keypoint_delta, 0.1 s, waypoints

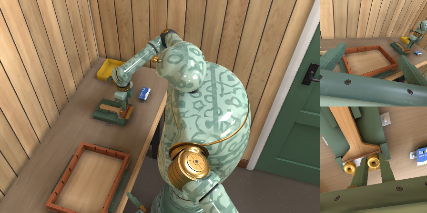R -170 1217 1078, 1 100 0, 38 -1 93, 23. L -143 1010 439, -63 15 76, 77 -3 64, 110. Base. Camera 2138, 0 75 66, 100 -1 0

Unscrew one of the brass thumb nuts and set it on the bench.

R500501500526500523473500478 L500501500500499500500499500 B500500501
